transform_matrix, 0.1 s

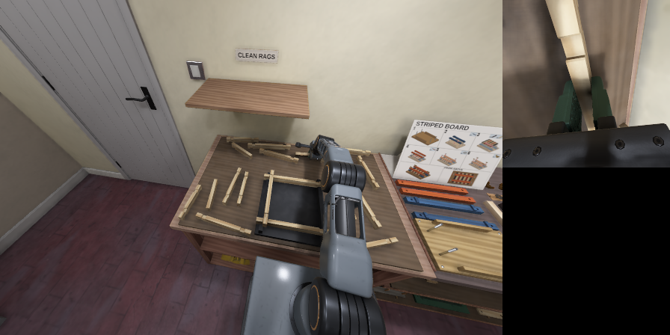R 775 -22 839, 51 5 -86, 85 7 52, 16. Base. Camera 17 182 1506, 66 13 -74, 20 -98 0
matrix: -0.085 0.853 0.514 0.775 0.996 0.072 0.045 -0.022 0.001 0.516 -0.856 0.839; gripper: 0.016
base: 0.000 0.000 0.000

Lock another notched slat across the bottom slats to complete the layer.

matrix: -0.102 0.857 0.505 0.774 0.995 0.088 0.053 -0.022 0.001 0.508 -0.861 0.845; gripper: 0.000
